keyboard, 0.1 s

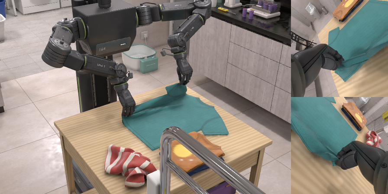R -86 912 1437, -13 98 16, 61 21 -76, 1, tips 13 34 103, 18 48 105, 3 47 104, -11 44 102, -23 45 92. L 166 843 1600, -11 98 17, -53 -21 83, 0, tips 12 -45 100, 20 -48 106, 3 -50 106, -10 -41 102, -23 -43 92. Base. Camera 1776, 0 50 87, 100 1 0

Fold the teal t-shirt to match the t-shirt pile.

R> d1 s1 i1 j1 x1 L> d1 s1 i1
